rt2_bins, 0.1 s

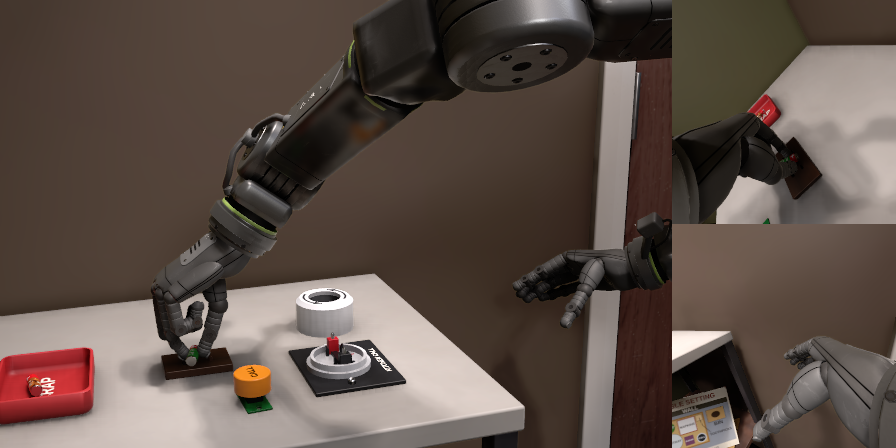R 382 -65 828, 60 53 -60, 73 -68 12, 81, tips 13 -10 103, 18 89 104, 3 90 105, -11 90 102, -24 88 86. L 633 325 880, -2 -1 -100, -81 -59 2, 0, tips 13 -31 104, 13 -49 105, 6 -37 59, -8 -34 53, -18 -33 48. Base. Camera 174 963 1207, 42 -87 -26, -90 -43 -2

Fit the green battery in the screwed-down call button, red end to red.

0 128 128 128 128 128 128 0 128 128 128 128 128 128 128 128 128 128 128 128 128 128 128 128 128 134 128 128 128 255 128 128 128 128 128 128 128 128 128 128 128 128 128 128 128 128 128 128
